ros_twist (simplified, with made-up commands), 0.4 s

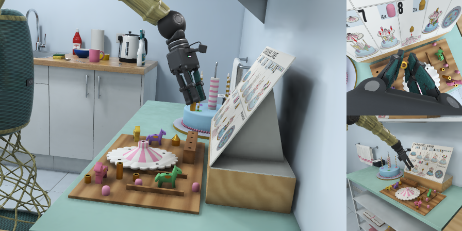R 872 -369 1036, 38 -31 -87, -63 -78 0, 15. Base. Camera 852 -1409 1244, -4 97 -25, 100 6 8

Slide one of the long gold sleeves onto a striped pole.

twist: {linear: {x: 0.095, y: 0.201, z: 0.064}, angular: {x: 0.00, y: 0.00, z: -0.05}}
gripper: {position: 0.000}
cmd_vel: {linear: {x: 0.000, y: 0.000}, angular: {z: 0.000}}
